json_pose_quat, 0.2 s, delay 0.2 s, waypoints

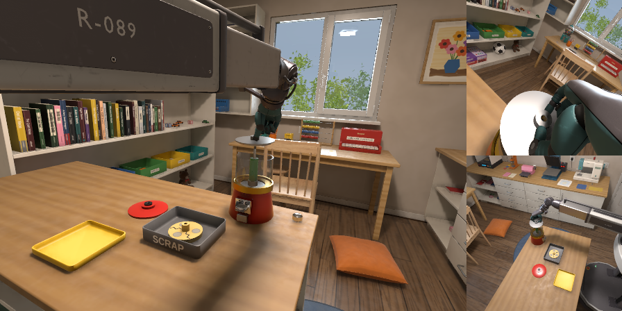R 811 -86 251, -2 21 -98, 99 13 1, 5, tips 18 28 105, 18 65 106, 7 32 70, -8 29 65, -17 31 57. Base. Camera 82 -237 380, 93 28 -24, 30 -95 4
{"arm": {"position": [0.811, -0.086, 0.251], "rotation": [0.077, -0.656, -0.747, -0.072], "gripper": 0.005, "thumb": [0.018, 0.028, 0.105], "index": [0.018, 0.065, 0.106], "middle": [0.007, 0.032, 0.070], "ring": [-0.008, 0.029, 0.065], "little": [-0.017, 0.031, 0.057]}, "base": [0.000, 0.000, 0.000]}

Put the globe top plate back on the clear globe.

{"arm": {"position": [0.811, -0.088, 0.249], "rotation": [0.077, -0.654, -0.750, -0.067], "gripper": 0.000, "thumb": [0.018, 0.040, 0.099], "index": [0.020, 0.053, 0.100], "middle": [0.007, 0.032, 0.071], "ring": [-0.008, 0.028, 0.064], "little": [-0.016, 0.031, 0.058]}, "base": [0.000, -0.001, 0.000]}
